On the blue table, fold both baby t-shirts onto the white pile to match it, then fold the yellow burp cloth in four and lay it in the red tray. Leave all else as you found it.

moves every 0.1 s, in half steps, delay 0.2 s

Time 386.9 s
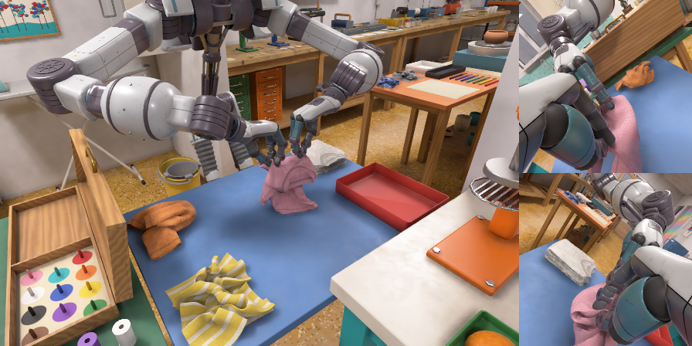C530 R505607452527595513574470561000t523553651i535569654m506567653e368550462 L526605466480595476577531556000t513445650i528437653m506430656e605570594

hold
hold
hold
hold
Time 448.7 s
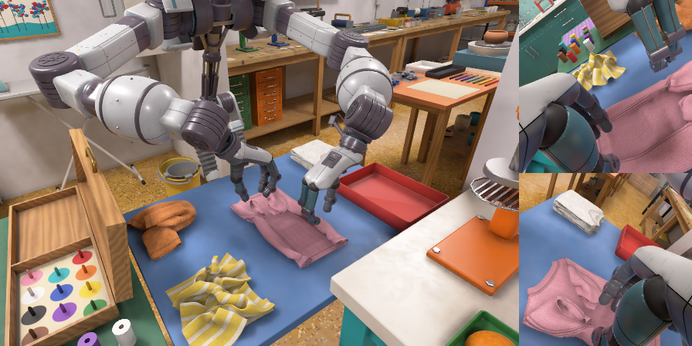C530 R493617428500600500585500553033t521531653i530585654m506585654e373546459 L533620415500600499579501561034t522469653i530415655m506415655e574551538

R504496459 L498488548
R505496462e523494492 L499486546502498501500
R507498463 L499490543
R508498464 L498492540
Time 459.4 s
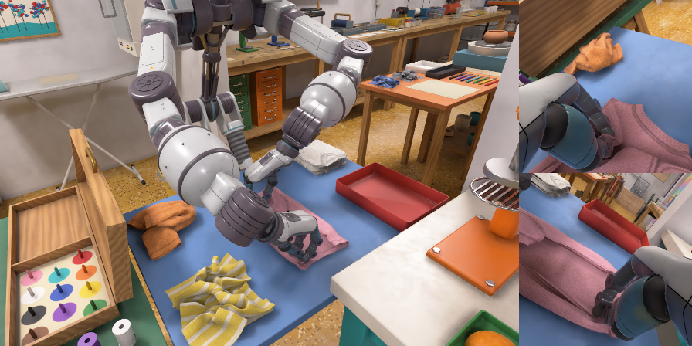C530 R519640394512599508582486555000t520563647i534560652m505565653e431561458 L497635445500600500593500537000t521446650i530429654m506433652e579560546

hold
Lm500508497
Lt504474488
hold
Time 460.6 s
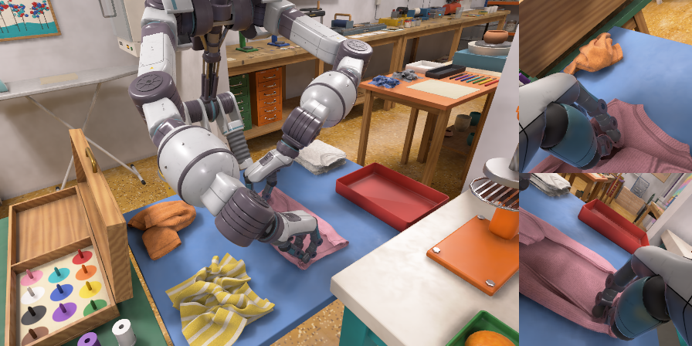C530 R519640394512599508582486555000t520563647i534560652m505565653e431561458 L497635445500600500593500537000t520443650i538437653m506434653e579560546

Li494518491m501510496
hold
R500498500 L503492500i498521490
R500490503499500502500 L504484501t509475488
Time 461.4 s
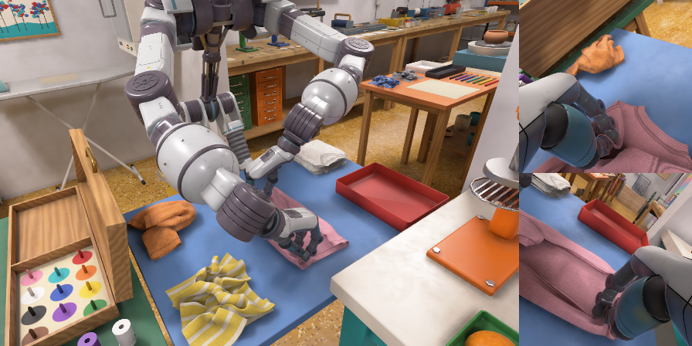C530 R520638394510599507583488555000t520563647i534560652m505565653e429560457 L498632446500600500592500538000t519443650i535435653m506433654e580559546

R518496513494500508500 L522498513502492501500
R515500510494500508500 L521502512500494500500i494518491m501511495
R509498504 L513500506500496500500
R503498502 L506500502500498500500t506474488
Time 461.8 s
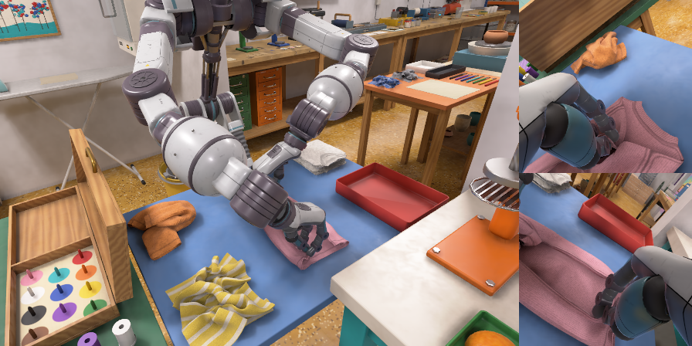C530 R523637397504600503583495556000t520563647i534560652m505565653e428558456 L503631448500600500590500544000t519443650i535435654m506433654e585557550

Li491513493
hold
Li492515493
Li495518491
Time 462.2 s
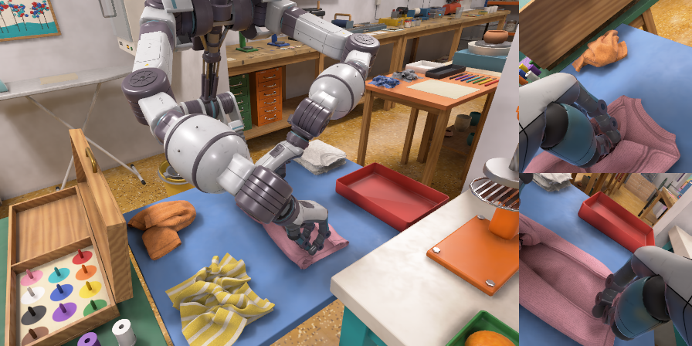C530 R524636397503600502583497556000t520563647i534560652m505565653e428558456 L504631449500600500589500545000t518441649i536437653m506432655e586557551

Li495519491m501514494
Lt507476488i492517492m501514493
R500500500
Li499520491
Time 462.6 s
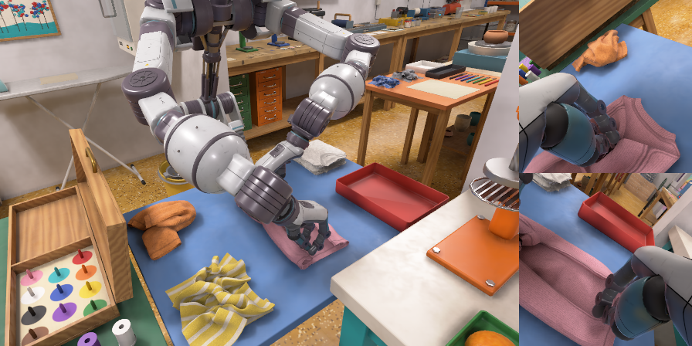C530 R524636397503600502583496556000t520563647i534560652m505565653e428558456 L504631449500600500589500545000t516439649i533437653m505431655e586557551

Rt505518491i495486493
Rt504511495i496491496m501493497 Lm502518491
Rt502505497i496496498m501495498
Rt500497500i496502501m500497499
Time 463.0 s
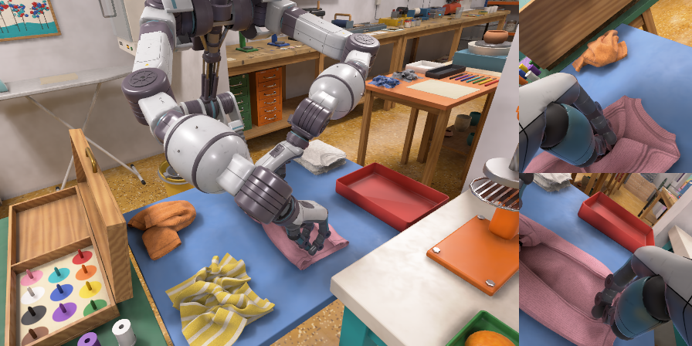C530 R524636397503600502583496556000t521564647i535557651m505565653e428558456 L504631449500600500589500545000t512439648i531438653m505428657e586557551

Rt500491503i498504502m500499500
Rt500487504i500507503m500501501
Rt500487504i501507503m500501501
R497496500t499486503i502507503m500502501
R494492501499500502500t499484504i502509504m500504502
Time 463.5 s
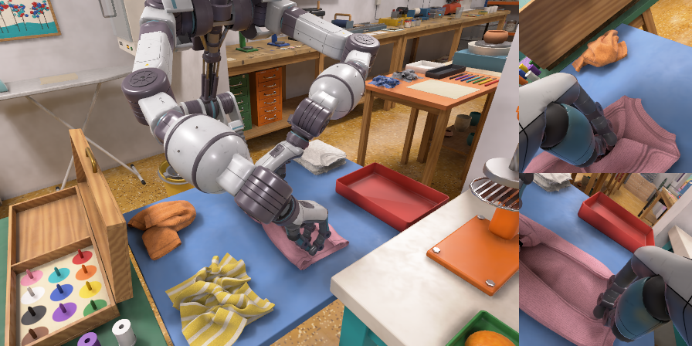C530 R524636397503600502583496556000t519562647i532561653m505566654e428558456 L504631449500600500589500545000t512439648i531439653m506428657e586557551

R494488501t498480504i503514504m499508502
R495488504t498483504i503511503m499507502
R495490504499500502500t500490501i501510501m500506500
R495492504t501497501i499502500m501502500
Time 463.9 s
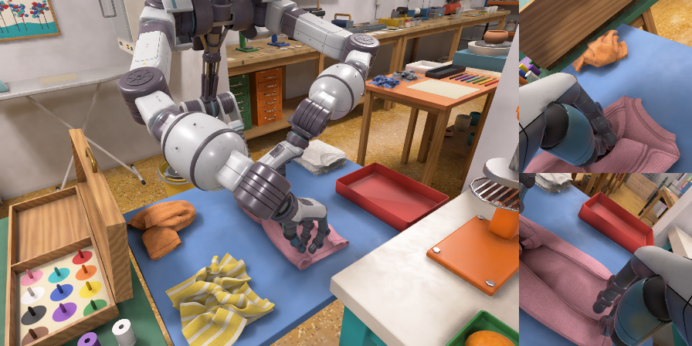C530 R523634397502600501583497556004t517546650i534571657m504571656e426557456 L504631449500600500589500545000t512439648i531439653m506428657e586557551

R496492502t502496501i498504499m501505499
R496492502499500502500t502499501i498500498m501502499
R497492505t502496501i498504499m500505500
R497494505t502498501i498502499m500502500
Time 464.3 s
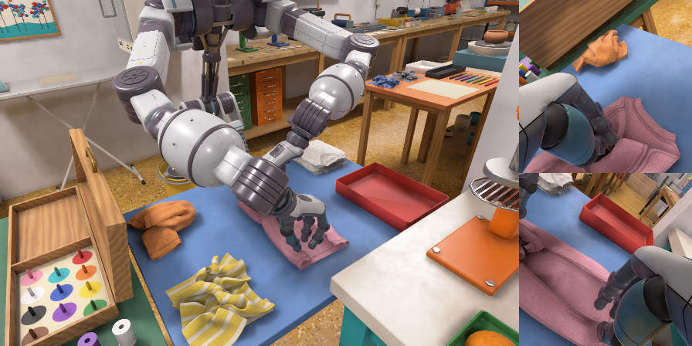C530 R522633398502600501583498555015t518540652i534576657m505575655e423556455 L504631449500600500589500545000t512439648i531439653m506428657e586557551

R497496505500500503500t501496501i498504500m500504500
Rt501499501i498501500m501501500
R499498504499500502500t501496501i499504500m501504500
R498500506499500502500t501500500i499500499m500501500
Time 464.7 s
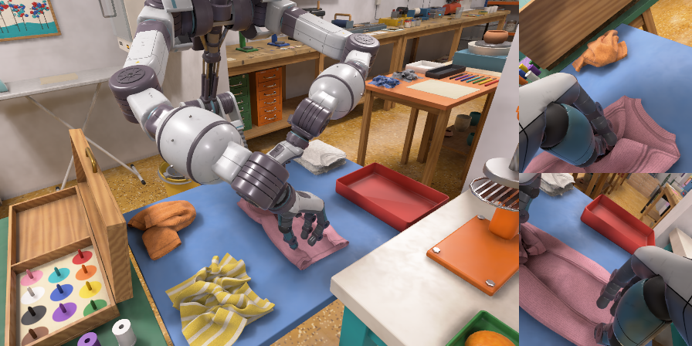C530 R521631399500600500583500555022t520537653i531579655m505579655e422555455 L504631449500600500589500545000t512439648i531439653m506428657e586557551

R500500507498500503500t501497500i499503499m500503499
R501500508498500503500t501500500i499500500m500499500
R501500508498500503500t500497500i500504500m500503500
R501500508498500503500t500499500i500501500m500501500
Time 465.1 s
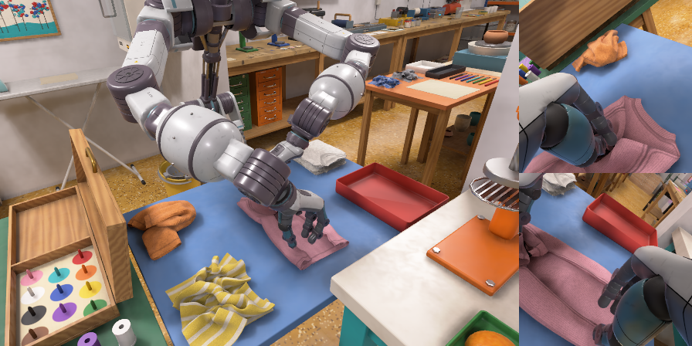C530 R521631400498600499583502556026t521534653i530581655m506582654e420555454 L504631449500600500589500545000t512439648i531439653m506428657e586557551

R505500511t500496500i500504500m500505500
R503500510498500503500t500499500i500500499m500501500
R503502507t500496500i500503500m500503500
R504500505498500503500t500499500i500501500m501500500
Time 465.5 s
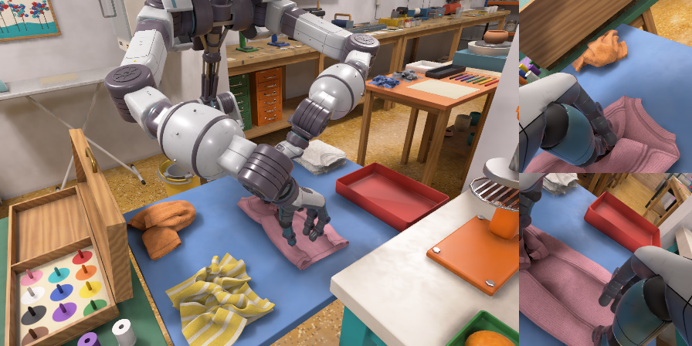C530 R521631402496600497583505555032t521532653i530584655m506585655e419555454 L504631449500600500589500545000t512439648i531439653m506428657e586557551

R504502505t500496500i500504500m500504500
R502500504499500502500t500499500i500501500m500501500
R499502502t500496500i500504500m500504500
R497504498t500499500i500501500m500501500
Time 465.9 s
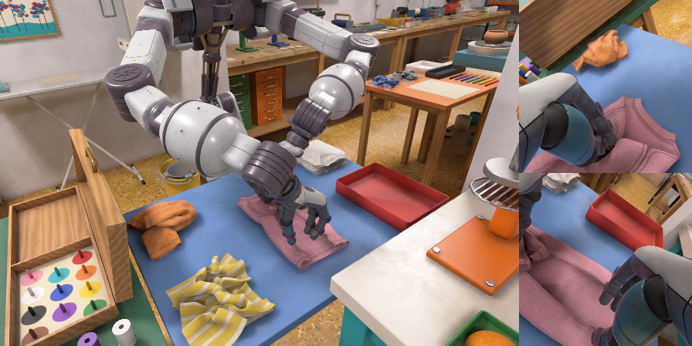C530 R522632403494600496583507555037t521529653i530587654m506587655e419554454 L504631449500600500589500545000t512439648i531439653m506428657e586557551

R493506495t500496500i500504500m500504500
R493508495t501499500i500501500m500501500
R493508495t501496500i500504500m500504500
R495510497t500499500i500501500m500501500
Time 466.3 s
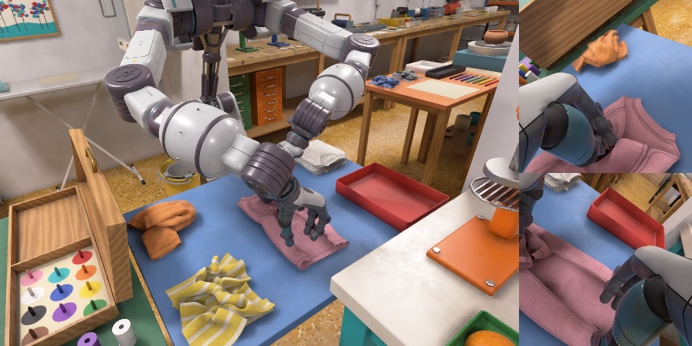C530 R521633402494600495583508555043t521527653i530590655m506590655e419554454 L504631449500600500589500545000t512439648i531439653m506428657e586557551

R497510498t500496500i500504500m500504500
R498510499t500493500i500506500m500506500
R500510500t500490500i500509500m500509500
R500510500t500489500i500510500m500510500
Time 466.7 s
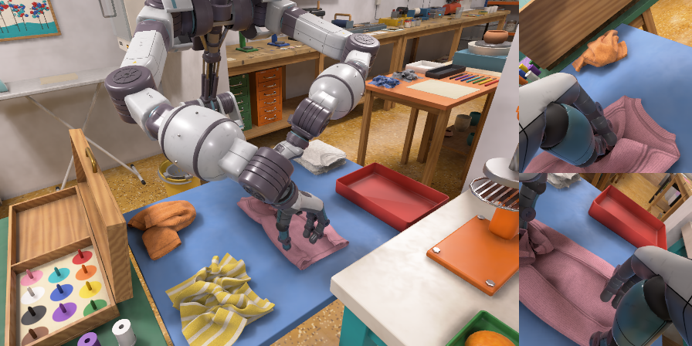C530 R520635402494600496583508555049t521524653i530593655m506593655e419555454 L504631449500600500589500545000t512439648i531439653m506428657e586557551

Rt500489500i500511500m500511500
R500502500t500491500i500509500m500509500
Re501492498
hold
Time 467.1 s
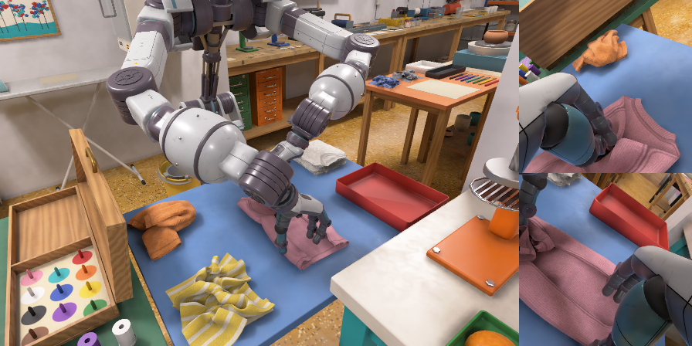C530 R520636402494600496583508555074t521511653i530606655m506606655e419556455 L504631449500600500589500545000t512439648i531439653m506428657e586557551

hold
hold
hold
hold
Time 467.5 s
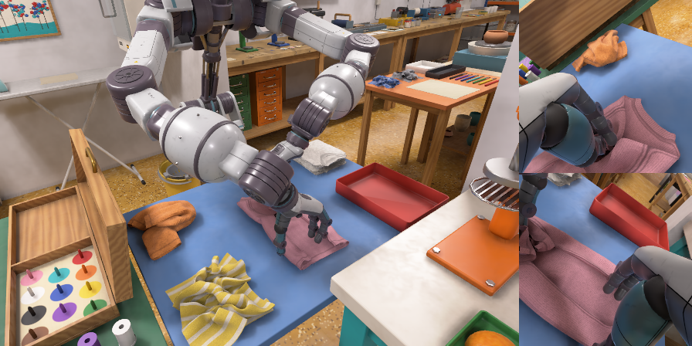C530 R520636402494600495583508555082t521507653i530609655m506609655e419555455 L504631449500600500589500545000t512439648i531439653m506428657e586556551

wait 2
R500502500
R500504500
R500504500
R500504500
R500504500
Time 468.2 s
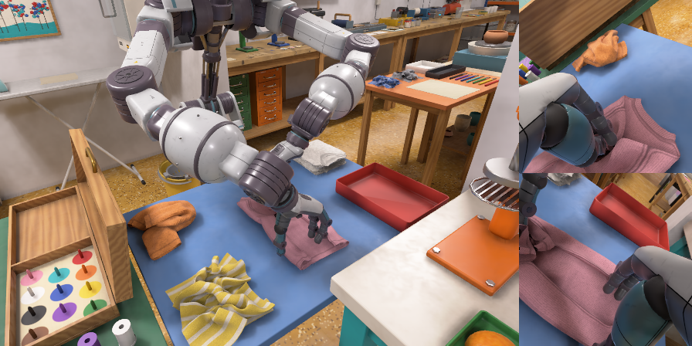C530 R520636402494600495583508555082t521507653i530609655m506609655e419556455 L504631449500600500589500545000t512439648i531439653m506428657e586556551

R500504500
hold
R498502499
R498504499
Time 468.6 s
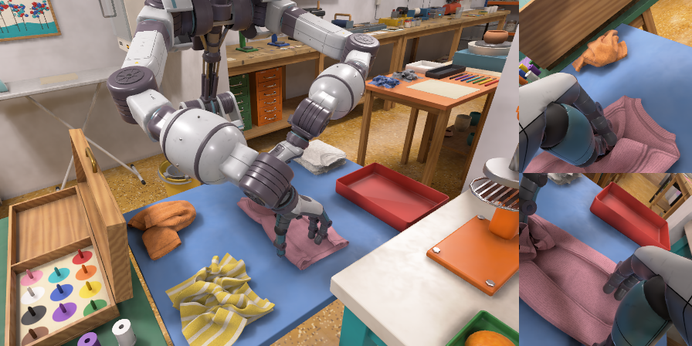C530 R520637402494600495583508555082t521507653i530609655m506609655e420556455 L504631449500600500589500545000t512439648i531439653m506428657e586556551

hold
hold
hold
hold
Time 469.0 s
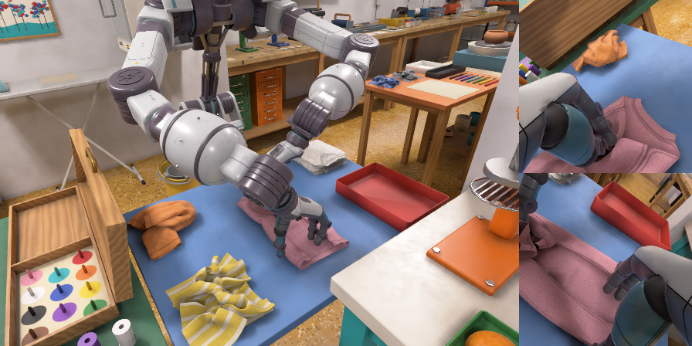C530 R520638402494600496583508555082t521507653i530609655m506609655e420556455 L504631449500600500589500545000t512439648i531439653m506428657e586556551

R500502500
hold
R500504500
hold
R500504500
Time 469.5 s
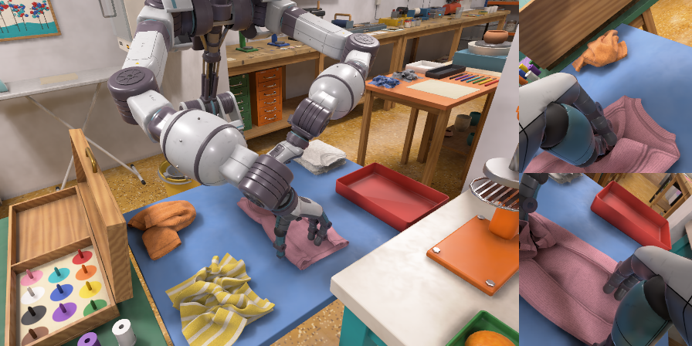C530 R520638402494600495583508555082t521507653i530609655m506609655e420556455 L504631449500600500589500545000t512439648i531439653m506427657e586556551

hold
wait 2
R502502501t500503500i500497500m500497500
R503502502t500508500i500496500m500498500
R503502502t500503500i500499500m500499500
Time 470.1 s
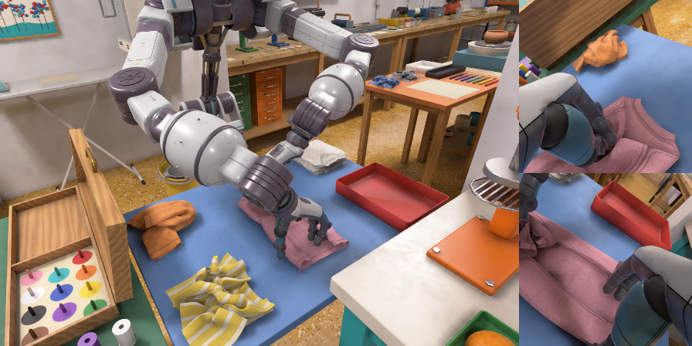C530 R520639402494600496583507555082t521507653i530609655m506609655e420557455 L504631449500600500589500545000t512439648i531439653m506427657e586556551

R503502502t500503500i500497500m500497500
R505502503t500503500i500495500m500495500
R505502503m500495500
R503502502t500504500i500495500m500495500
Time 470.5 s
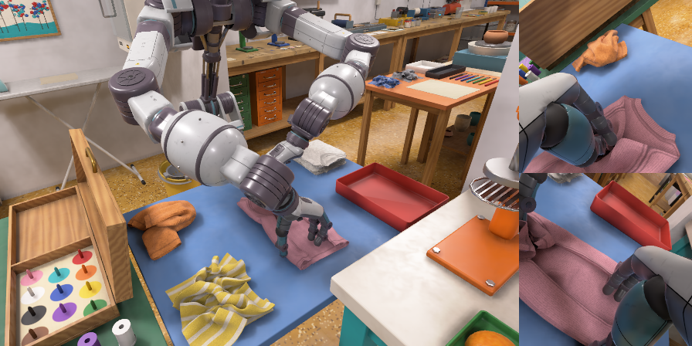C530 R521639402494600496583507555073t521512653i530605655m506606654e420557455 L504631449500600500589500545000t512439648i531439653m506427657e586556551

R504504501t500505500m500498500
R506502502t501519498i500487499m500494499
R505502503t502532494i500479497m500489498
R503504502t503535492i500476496m500486498
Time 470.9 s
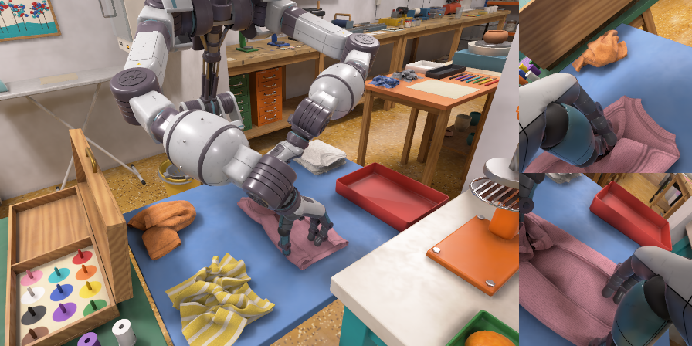C530 R522639403494600496583507555062t521517653i530600655m506601654e421557455 L504631449500600500589500545000t512439648i531439653m506427657e586556551

R504502501t502525493i500481496m500486498
R506500502t500509498i500491498m500490499
R505500503t499496503i500499501m500494501
R505502503t499493504i500502502m500498501
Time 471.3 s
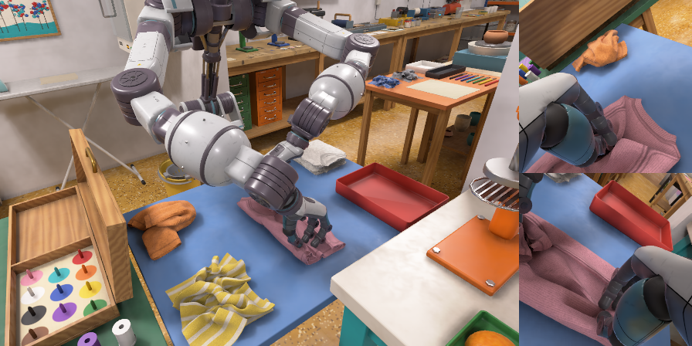C530 R523639403494600496583508555005t524553646i530574651m506585652e421557455 L504631448500600500589500545000t512439648i531439653m506427657e586556551

R505502503t499486505i500507503m500503502
R505502503t498482504i500510502m500505501
R505500503t498483503i500511502m500506502
R503502502t499486502i500510501
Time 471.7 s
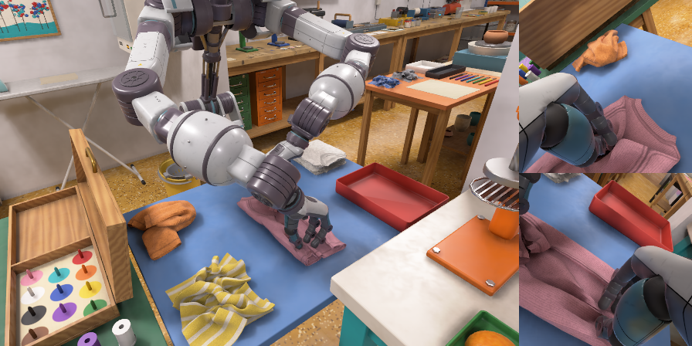C530 R524639404494600495583508555016t523543651i530578653m506582653e422557455 L504631449500600500589500545000t512439648i531439653m506427657e586556551

Rt500490501i500508501m500504501
Rt500497501m500503501
Rt500501500i500505501
hold
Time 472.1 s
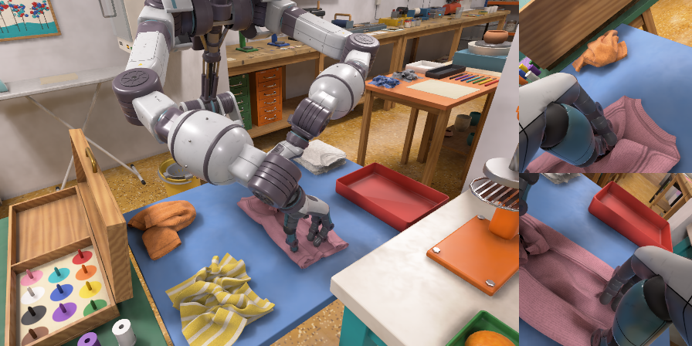C530 R524639404494600495583507555040t521527653i530587654m506587654e422557455 L504631449500600500589500545000t512439648i531439653m506427657e586556551

hold
Ri500502501
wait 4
Ri501502501
hold
Ri501501501m499500500
hold
hold
Ri500502500m500499500
Rm501499500
hold
Ri500502500
hold
hold
Ri500501500
hold
hold
hold
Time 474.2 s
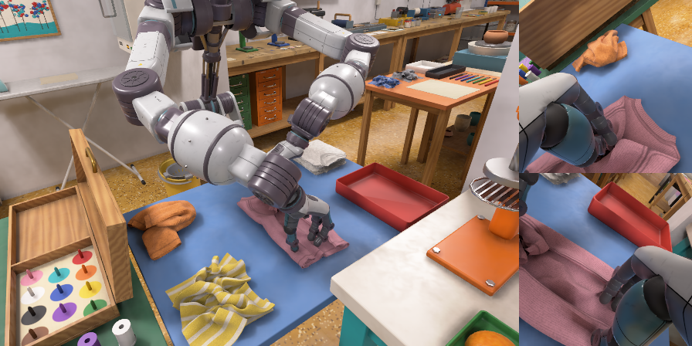C530 R524639404494600496583507555038t521528653i530587655m506587654e422558455 L504631449500600500589500545000t512439648i531439653m506427657e586556551

Rm500500499
hold
hold
hold
Rm500500501
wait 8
Ri499501500
Rm500501500
hold
hold
hold
Ri501500500
hold
hold
hold
hold
R500504500t500503500i500498500m500498500
R502504501t501509498i500495499m500497499
R503504502t502521495i500488497m500493498
R503504502t503532490i500480495m500489497
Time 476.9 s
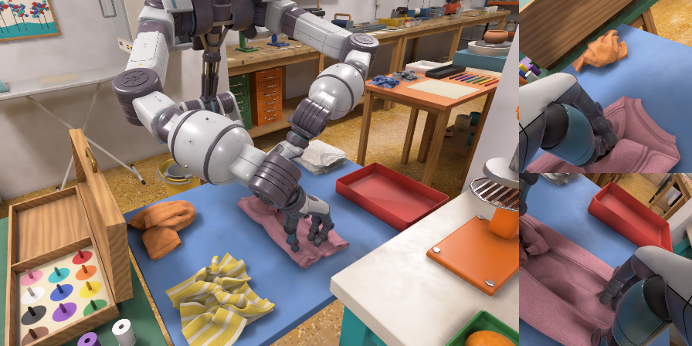C530 R524639404494600496583507555038t521529653i530587654m506587654e422558455 L504631449500600500589500545000t512439648i531439653m506427657e586556551

R503502502t503529490i499481495m500490497
R505502503t502519493i499486496m500491498
R505502503t502515495i499487496m500493499
R503504502t502514495
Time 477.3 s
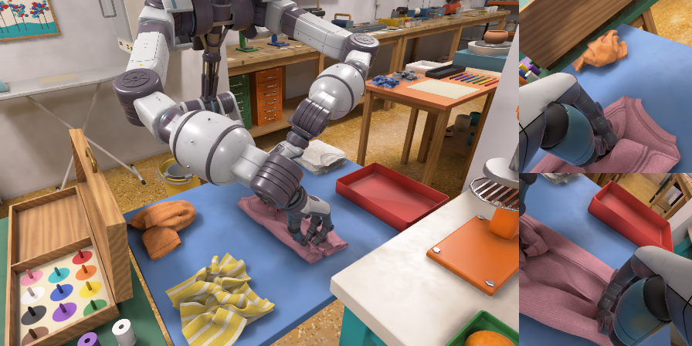C530 R525640405494600495583508555000t523554647i529573652m506576651e423558456 L504631449500600500589500545000t512439648i531439653m506427657e586556551

R503502500t501512496i500487496m500496500
Rt501507498i501490497
R502504501t500501501i501493499m500499501
Rt499497502i500496500m500501501
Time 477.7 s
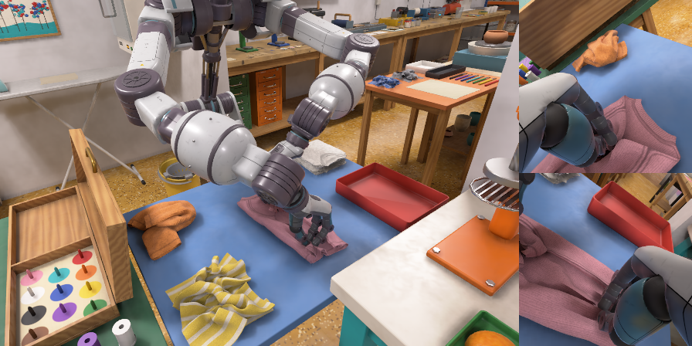C530 R526640406494600495583508555000t523554648i529573653m506572652e423558456 L504631449500600500589500545000t512439648i531439653m506427657e586556551

Rt499495502i500498500m500501501
R498504499t499496502i500499500
Rt499496502i500501501m500501501
R498500499t500496502 L504502501
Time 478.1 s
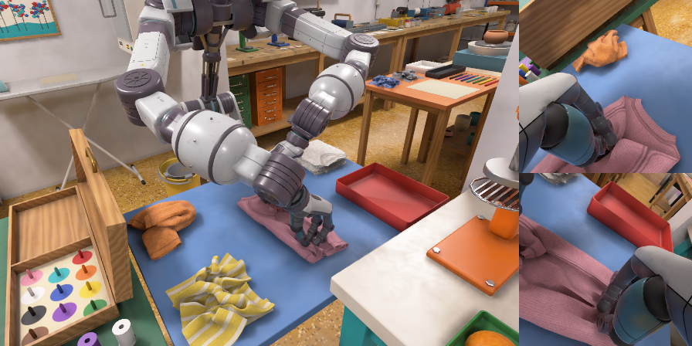C530 R526640406494600495583508555001t522550651i530571653m506572653e423558456 L504631449500600500589500545000t512439648i531439653m506427657e586556551

R498494499500500503500 L509502504
R498490499t500498501m500500501 L509502504501500498500t512481491i498514493m501516492
R500488500 L502500501503500495500t510493498i498506497m501512494
R500492500t500499500m500499500 L497500498505500493500t509510504i499494501m500504497
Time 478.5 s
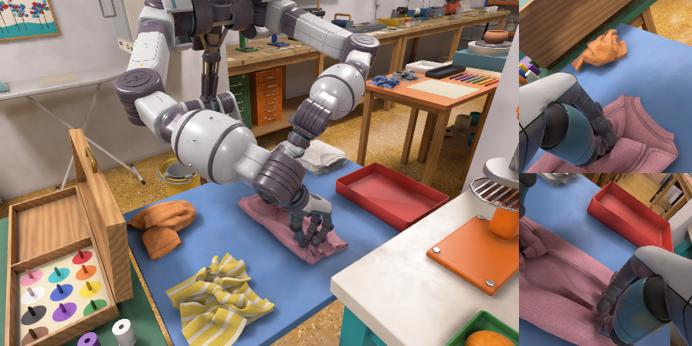C530 R526639406493600496583508555005t522546653i530572654m506573654e423558456 L505631449500600500589500545000t512439648i531439653m506427657e587557552

R498492499t500494500i500504500m500503500 L495500497505500493500t509514505i498491502
R498494499t500492500i500506500m500506500 L497500498503498495500t511517505i499490502m500503497
R500496500 Lt512519504i499489501m501500497
Rm500503500 L497500500501500498500t505511501m500496499
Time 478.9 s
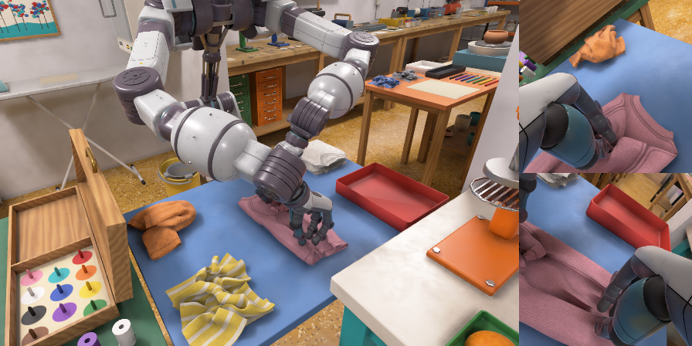C530 R526637405493600496583508555010t522543653i530574654m506574654e423557455 L505631449504600503589495545000t517449652i530432654m505429655e586555550

Lt499503500i500497500m500496500
Lt497497499i500501500m500498501
Li500501500m500498501
R500500500 Lt499493498i500503499m500501500
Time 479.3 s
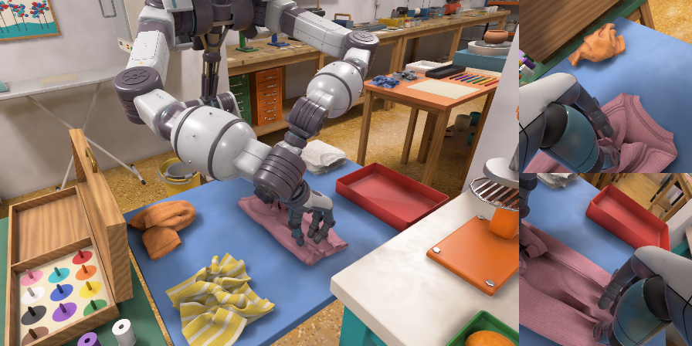C530 R526636406493600496583508555020t522538653i530578654m506578654e423556455 L505631449505600504589493545015t523461654i530424655m506426654e585554549

Lt500490497i500505498m500503499
Lt501489497i500506498
R496494499i500501500m500501500 L505496503t501494498i500503499m500501499
R490482498501502498500 L511492508499498502500t500505501i500495501m500495500
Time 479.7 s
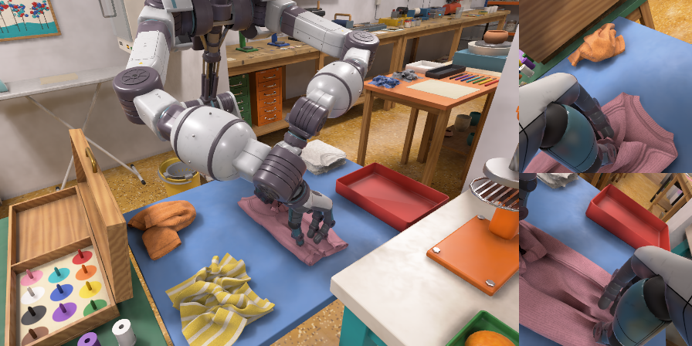C530 R526636406493600496583508555020t522538653i530578654m506578654e423556455 L505631449505600504589493545003t522452651i530429653m506428654e585554549

R482470497502504497500t500498500i500502500m500502500 L520486514498494503500t499510502i500494501m500494501
R476462500502506497500 L526482518498492503500t499515502i500490501m500491501
R468458500503508495500t500497500i500503500m500502500 L531478522498492503500t499509502i500495501m500497501
R464456502502508494500 L534476521498492503500t500508501i500494501m500496501
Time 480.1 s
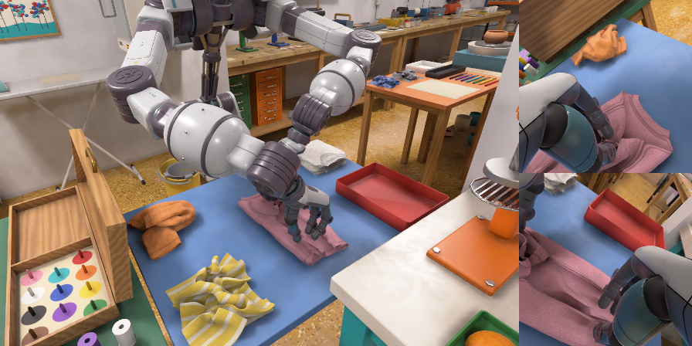C530 R523632405494600497584507554022t522537653i530579654m506580654e420555455 L508629451504600503588495548011t522456652i530425654m506423654e588554552

R459458503505508493500t500497500i500503500m500503500 L533476523498492503500t500503500i500498500e534486539
R455460505505508493500 L533476523497490505500t500505500i500495500m500495500e536484540
R453464508505512493500t500497500i500502500m500503500e427482502 L530476524497484505500t500502500i500499500m500498500
R450468511503522495500 L526478526498476506500t500504500i500496500m500496499
